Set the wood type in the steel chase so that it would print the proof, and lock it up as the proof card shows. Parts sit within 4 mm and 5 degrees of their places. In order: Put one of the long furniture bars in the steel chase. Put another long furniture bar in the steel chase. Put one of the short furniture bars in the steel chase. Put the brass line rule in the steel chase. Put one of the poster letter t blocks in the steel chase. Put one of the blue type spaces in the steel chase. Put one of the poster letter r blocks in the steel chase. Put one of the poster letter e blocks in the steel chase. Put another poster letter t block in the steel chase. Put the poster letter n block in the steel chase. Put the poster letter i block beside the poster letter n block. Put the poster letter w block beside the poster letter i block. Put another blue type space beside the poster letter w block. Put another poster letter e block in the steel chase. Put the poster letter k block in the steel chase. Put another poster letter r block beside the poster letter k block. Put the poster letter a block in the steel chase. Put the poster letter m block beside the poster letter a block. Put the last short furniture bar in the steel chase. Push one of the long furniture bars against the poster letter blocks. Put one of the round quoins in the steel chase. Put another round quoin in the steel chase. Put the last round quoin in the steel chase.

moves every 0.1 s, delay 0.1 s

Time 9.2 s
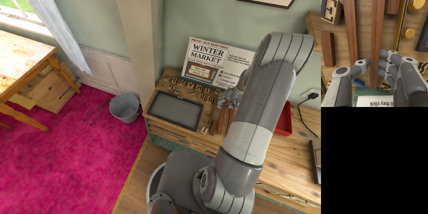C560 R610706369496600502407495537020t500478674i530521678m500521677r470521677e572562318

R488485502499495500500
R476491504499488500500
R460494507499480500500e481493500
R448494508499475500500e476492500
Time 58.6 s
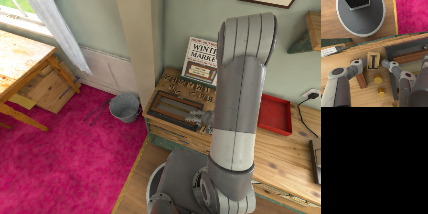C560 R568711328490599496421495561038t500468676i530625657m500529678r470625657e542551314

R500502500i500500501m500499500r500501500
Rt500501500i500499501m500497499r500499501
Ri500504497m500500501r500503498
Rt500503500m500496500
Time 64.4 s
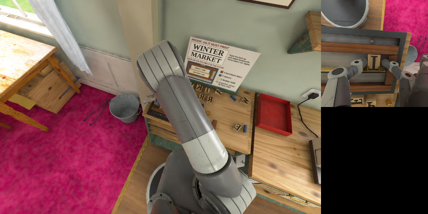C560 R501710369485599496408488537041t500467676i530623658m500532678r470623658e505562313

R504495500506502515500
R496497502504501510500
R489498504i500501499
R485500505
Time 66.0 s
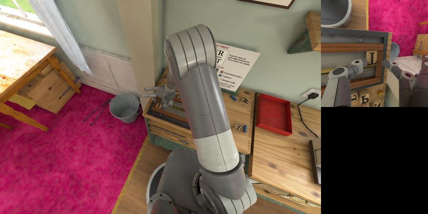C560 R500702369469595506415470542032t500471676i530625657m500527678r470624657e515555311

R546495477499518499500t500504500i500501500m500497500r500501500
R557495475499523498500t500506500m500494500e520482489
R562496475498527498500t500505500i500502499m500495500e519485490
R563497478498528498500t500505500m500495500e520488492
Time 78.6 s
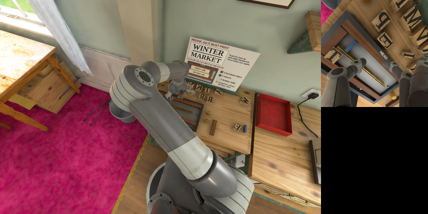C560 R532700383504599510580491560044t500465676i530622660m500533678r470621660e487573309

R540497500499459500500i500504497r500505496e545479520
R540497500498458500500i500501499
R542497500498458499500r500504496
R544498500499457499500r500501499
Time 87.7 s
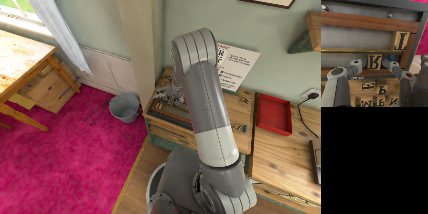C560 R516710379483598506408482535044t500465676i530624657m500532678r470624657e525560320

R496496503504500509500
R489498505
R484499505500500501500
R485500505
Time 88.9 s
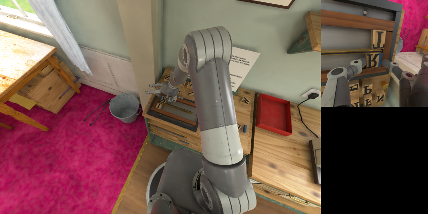C560 R504709385473596510411471535044t500465676i530625656m500533678r470624657e525562321

hold
R501495499
R502489499
R502485499
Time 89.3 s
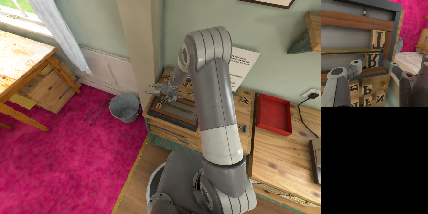C560 R504707384472596511411470535044t500465676i530625656m500533678r470624657e526560320

R503484498
R511488495500501499500t500502499i500497503m500497499r500498502e500490492
R522493491499502499500t500503500i500499500m500498500r500501500e505490493
R535496484499503498500t500502500i500497502m500497500r500498502e513489493
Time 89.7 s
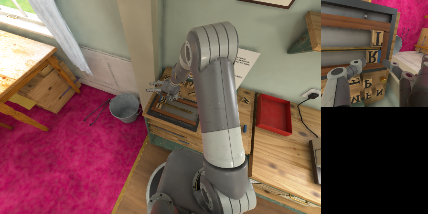C560 R509702382474596511411471536042t500466676i530624657m500531678r470624658e527555317

R547495480499505498500i500497502m500498500r500496503e519487491
R553495476498505497500t500501500i500503497r500499500
R554496475498505497500i500503497m500501500r500505496
R554497475498506497500i500503497m500501500r500507494
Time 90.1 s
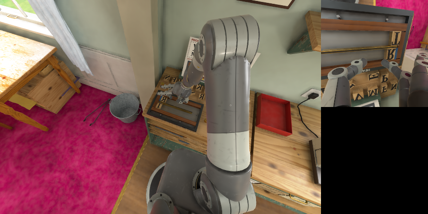C560 R531699372478597511413475543039t500467676i530618663m500530678r470619662e536549312

R555498475498506497500i500503497
R555498475498505497500i500504497e517493493
R555498475498505497500
R554499476497505496500
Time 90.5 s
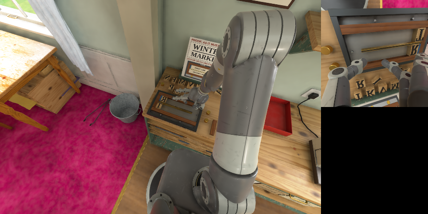C560 R556698361483598511416480551040t500467676i530618663m500530678r470625657e546545308

R555500476497505496500i500505496
R555500476498505497500i500505495
R554500476498506497500e519500497
R554500475497506497500i500504496e517502499
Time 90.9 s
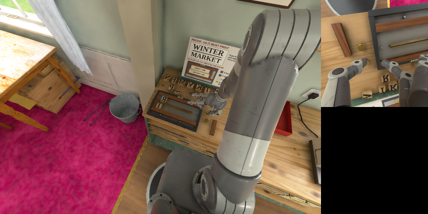C560 R577698351488599509419485557040t500467676i530621660m500530678r470625657e556545306

R554501475497505497500e519503500
R555501476498505497500e521504500
R555502476498506497500e521506500
R552503476498506497500e521508501
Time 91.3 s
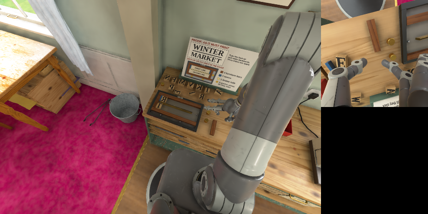C560 R602699340492599507424490564040t500467676i530621660m500530678r470625657e565547306

R548503478498505497500i500505496
R539503483498504498500
R527504487498503499500
R514502494i500501499
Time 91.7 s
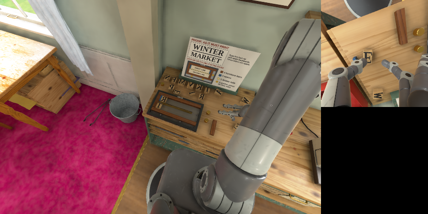C560 R621700332495600504429493570040t500467676i530624657m500530678r470625657e574550306

R504500498
R500499500500500499500
hold
R500502501
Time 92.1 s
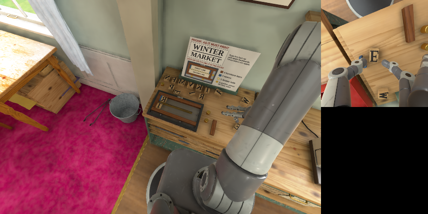C560 R623700330496600504429494570040t500467676i530625657m500530678r470625657e574550306

R500510501
R500518501
R500520501
R500518500
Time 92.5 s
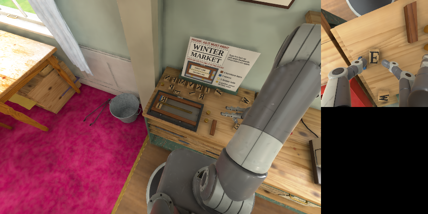C560 R623706331496600503429495570040t500467676i530625657m500530678r470625657e577554309

R499514499
R500510500t500503500m500497500
R500506500t500502500i500498502r500499501
R500503500t500503500i500499500r500500499
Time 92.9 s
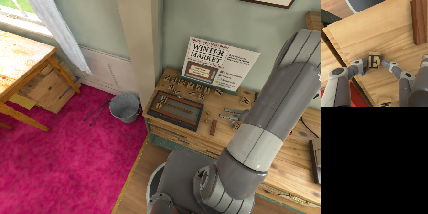C560 R623712331496600503429495570036t500469676i530625657m500529678r470625657e580557310

R500501500i500499501m500498500r500499501
Rt500502500i500498502m500498500r500498502
Ri500502498r500502498
Ri500500499m500498500r500500499
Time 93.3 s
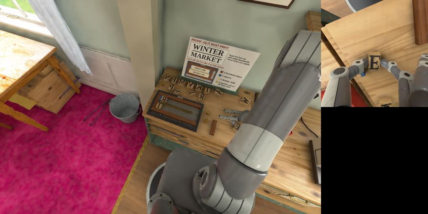C560 R623712331496600504429495570032t500471676i530622659m500527678r470622659e581557310

Rt500504500i500502498m500496500r500503497
hold
Rt500500501m500499500
Rt500501499i500503497m500498499r500503498
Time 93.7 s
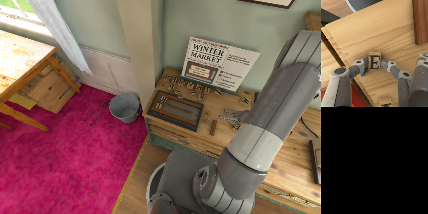C560 R623712331496600504429495570030t500472676i530621661m500525678r470621660e581557310

Ri500501499r500500499
Rt500503499i500499500m500496499r500499501
Rr500496503
Ri500501499r500495504
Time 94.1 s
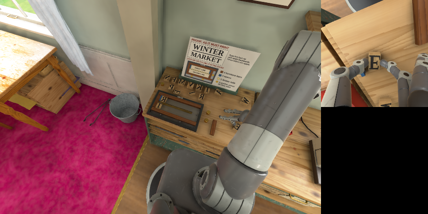C560 R623712331496600504429495570030t500472676i530616664m500525678r470621660e581557310

R500497500r500497503
R500493500r500497502e493496500
R499489500
R499487500
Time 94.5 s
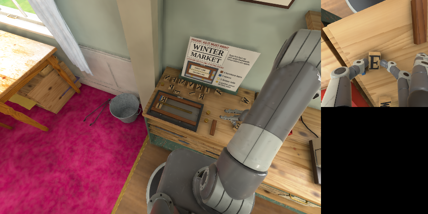C560 R623709331496600504429495570030t500472676i530616665m500525678r470616664e578555310

R500485500
R499484500
R490488505500499500500
R478492510500497500500
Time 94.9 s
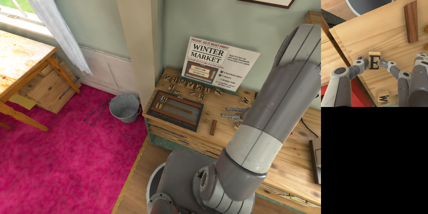C560 R620703332496600504428494569030t500472676i530616665m500525678r470615664e574551308

R464494516499496500500
R455494521499495500500e467492505
R449495523500495500500e465493505
R446496524500494500500e465494503
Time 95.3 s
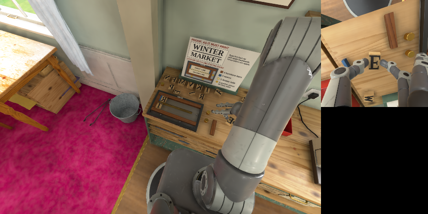C560 R600700341496600503423495564030t500472676i530616665m500525678r470615664e562548309

R446496525500494500500e466496502
R446497525500494501500e466498502
R446498525500494501500
R446499525500494500500
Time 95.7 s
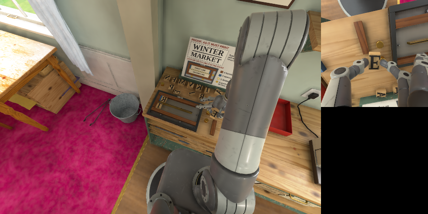C560 R579699351496600503418495557030t500472676i530616665m500525678r470615664e546547310

R446499524500494500500
R446500524500494501500
R446501525500494501500e468507503
R446502525501494500500
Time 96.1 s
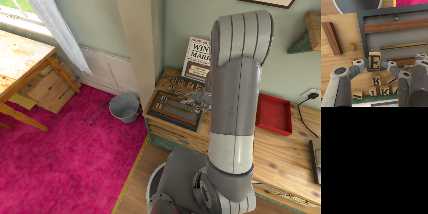C560 R554699362495600502413495549030t500472676i530616665m500525678r470615664e532549311

R446502525501494500500
R446503523500495500500
R449504523500495500500e470513504
R452504522501495501500e473514504
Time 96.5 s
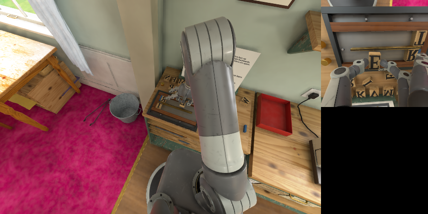C560 R531701373496600502409495542030t500472676i530616665m500525678r470615664e518554313

R461505518501495501500e481513504
R473505512e488510503
R487503506e494505502
R496500502500499500500e499501501
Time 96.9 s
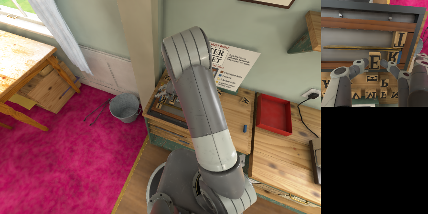C560 R518703379495600502408495538030t500472676i530616664m500525678r470615664e511559314

hold
hold
hold
hold
R501503500
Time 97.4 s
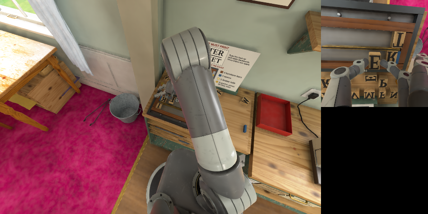C560 R518703379495600502407495537030t500472676i530616664m500525678r470615664e512559314

R502507501
R502509500500501500500
R500510500
R499511499
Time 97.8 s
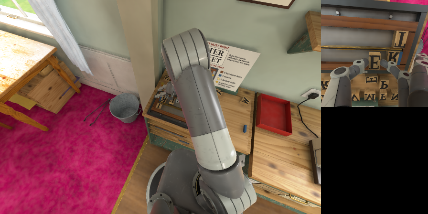C560 R518706379495600501408495538030t500472676i530616664m500525678r470615664e512561316

R500512499
R501510500
R500507501t500501500i500503498m500497500
R500503500i500501499m500499500
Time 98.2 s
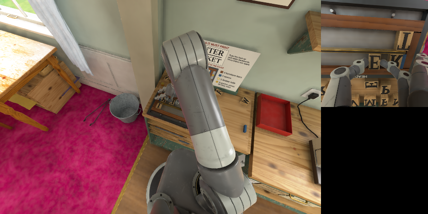C560 R518711379495600502408495538030t500472676i530616664m500525678r470615664e512564318

Rt500499500i500501500m500501500
Rt500498500i500499501m500503500
Rt500496500m500504500
hold
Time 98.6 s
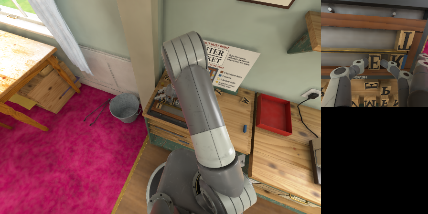C560 R518711379495600502408495538033t500470676i530616664m500527678r470615664e512564318

hold
Rm500504500
Rm500504500
hold
R500500500501500501500m500505501
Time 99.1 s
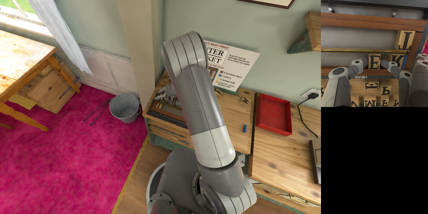C560 R518711379495600502408495538036t500468676i530616664m500528677r470615664e512564318

R501499499503500507500
R502497499505500514500m500505501e545487505
R504495499506500517500m500505501e554487505
R504494499506500516500i500502498m500501500r500502498e552491504
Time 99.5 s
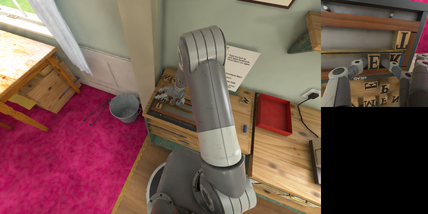C560 R518710379479597508410477537041t500468676i530616664m500532678r470615664e527559320

R497496502504500510500i500505496m500498500r500506496e534495502
R490499504i500506495r500507495
R485500505i500505496r500506495
R486500505i500505495
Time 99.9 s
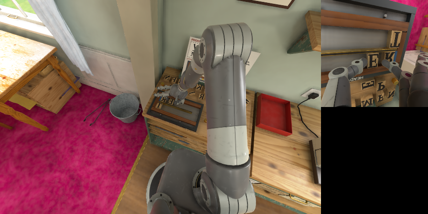C560 R514709380470595512412468536039t500468676i530621661m500530678r470622660e535559321

R491500504i500503497r500502498
R495500502r500505496
R498500501i500505496r500505496
R499500500501500500500
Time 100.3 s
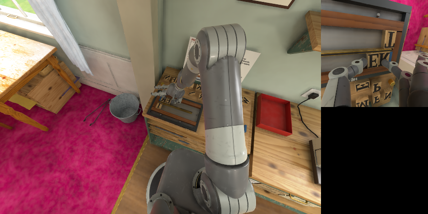C560 R512709381470595512412468536039t500468676i530620661m500530678r470624658e532559321

R500500500i500504496
Ri500501499
R500499500
R502495499
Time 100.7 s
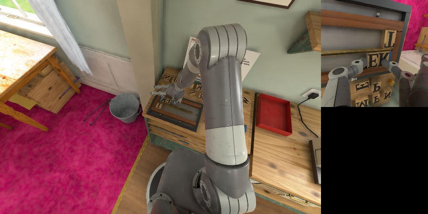C560 R512709381470595512412468536039t500467676i530624658m500530678r470623658e533559321

R503490499
R502485499
R502484501t500499500i500500499m500501500
R512487504499500499500i500501499r500502498
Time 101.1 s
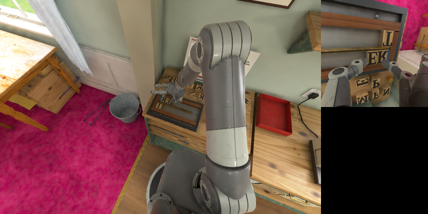C560 R513703381470595512412468536039t500467676i530624658m500530678r470623658e533555318

R524491508499500498500
R538494513498500496500
R550495516497500495500e504506506
R556495518498500495500e508509509
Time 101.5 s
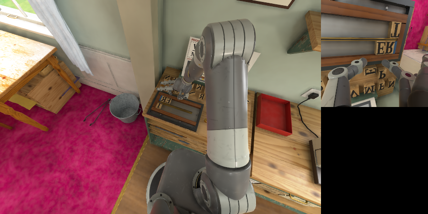C560 R532699387476597510411475537041t500467676i530625657m500531678r470623659e535556319

R559496519498500494500
R559497519497499494500
R559498519497500494500
R559500519498500494500
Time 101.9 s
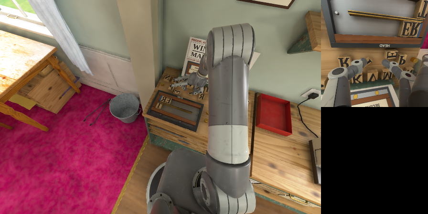C560 R555698395484598506409483537041t500467676i530625657m500531678r470623659e541562324

R559501519498500494500e515521515
R557502518498500494500e514524515
R552504517499500494500r500503497e516524514
R542505514499500495500e514521511
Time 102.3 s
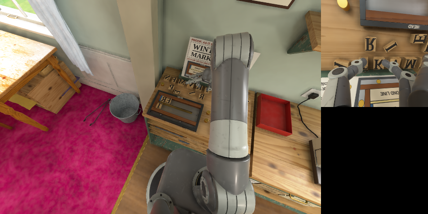C560 R583700403493600502407493537041t500467676i530625657m500531678r470623659e549572330

R530504509499500497500e511516508
R515503505500500498500
hold
hold
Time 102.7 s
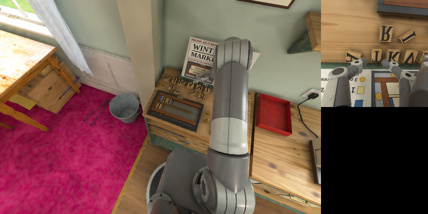C560 R589701405495600501407495537041t500467676i530625657m500531678r470622659e552577333

hold
R497509500
R494518500
R494521500
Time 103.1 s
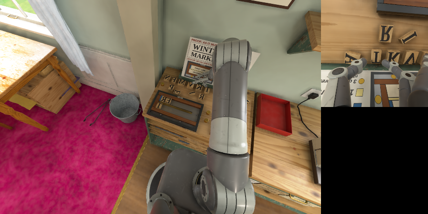C560 R588705405495600502407495537041t500467676i530625657m500531678r470622659e551579334

R495518500
R498514500
R499509500
R500506500
